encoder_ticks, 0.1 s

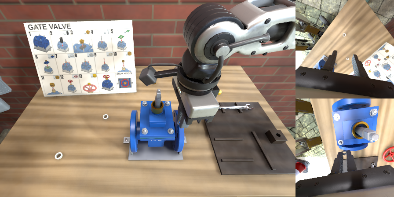R joints 107 33 -100 128 -79 82 -5, 307 -86 182, 0 -1 -100, 99 13 0, 12. L joints 145 73 -122 129 -65 97 -7, 301 284 274, 0 0 -100, 87 50 0, 43. Torso joints 354. Base. Head 0 49. Camera 118 0 476, 66 0 -75, 0 -100 0
3270,2424,907,3502,1149,2976,1994,12,3702,2878,656,3521,1304,3154,1973,43,354,0,0,2048,2048,2602

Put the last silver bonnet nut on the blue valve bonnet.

3281,2381,913,3493,1170,2961,2028,7,3701,2879,655,3522,1303,3152,1973,43,354,0,0,2048,2048,2602
